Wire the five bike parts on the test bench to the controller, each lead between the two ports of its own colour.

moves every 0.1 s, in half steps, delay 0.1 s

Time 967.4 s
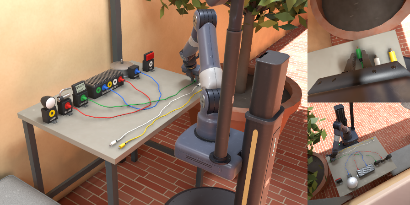C529 R555732730527587541583501444017e551622649

hold
hold
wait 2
R489486501
R476468506498498500500
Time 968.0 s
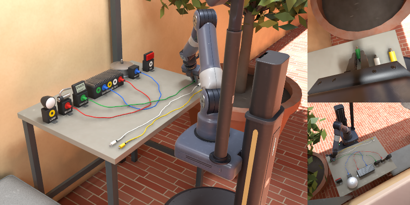C529 R555732729527587541583501444013e551622649

R454444509500488500500
R438432507500476500500
R422428499500468500500
R410430488500464500500
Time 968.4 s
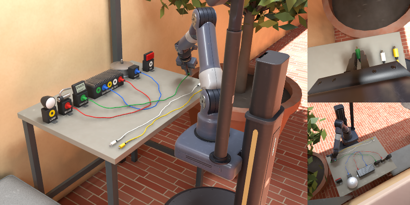C529 R544720731522587544589500454013e549619643

R404434478502464500500
R404444472500464502500
R402452465500462502500
R397456460500462500500
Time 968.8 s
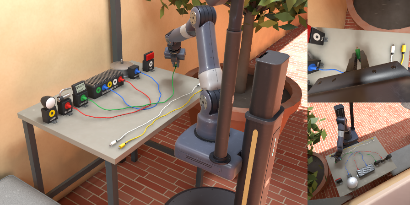C529 R523707726509587548598501480013e547614633

R398464454500462500500
R399472450500464502500
R400476446500464502500
R401480444500462500500
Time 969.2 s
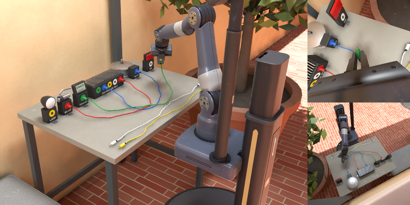C529 R501700716496587549600501508013e544612626

R399484442500462500500
R398488439500462502500
R400494438500462502500
R399498436500462502500
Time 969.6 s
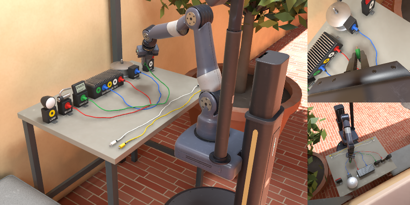C529 R479697704482587546593500536013e541611621

R403504435500462500500
R403508433500462500500
R407514434500464502500
R408520432500462502500
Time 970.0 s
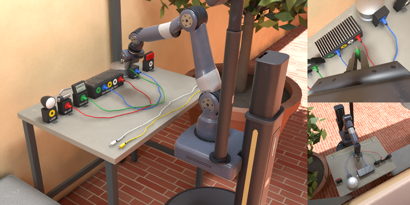C529 R457698690470587540580500560013e535613620

R408528430500462500500
R414536431498464500500
R430538443498476501500
R444540453500488502500
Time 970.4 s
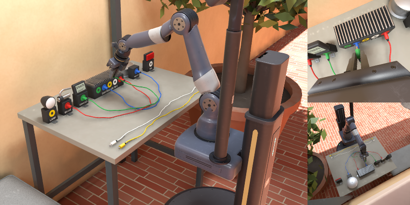C529 R438705676461587530561500579013e526616620

R463534466
R477526478
R492514490
hold
